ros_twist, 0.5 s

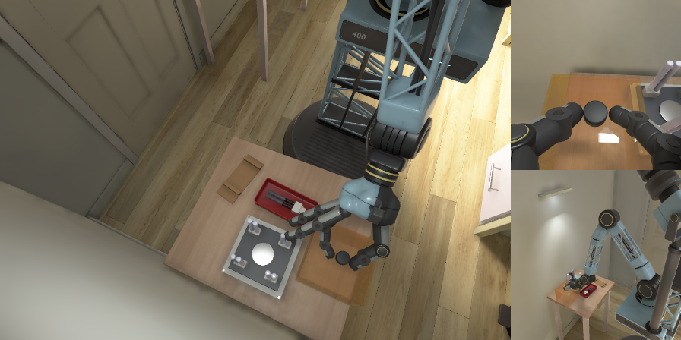R 688 143 152, 77 8 -63, 10 -99 0, 30, tips 0 -28 176, 30 119 162, 0 26 177, -30 124 157. Camera 839 55 783, -33 -26 -91, -51 86 -6

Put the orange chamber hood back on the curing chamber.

twist: {linear: {x: 0.000, y: 0.000, z: 0.010}, angular: {x: 0.00, y: 0.00, z: 0.00}}
gripper: {position: 0.008}
thumb: {thumb_x: 0.000, thumb_y: 0.030, thumb_z: -0.009}
index: {index_x: 0.000, index_y: -0.008, index_z: 0.010}
middle: {middle_x: 0.000, middle_y: -0.046, middle_z: -0.015}
ring: {ring_x: 0.000, ring_y: -0.016, ring_z: 0.013}
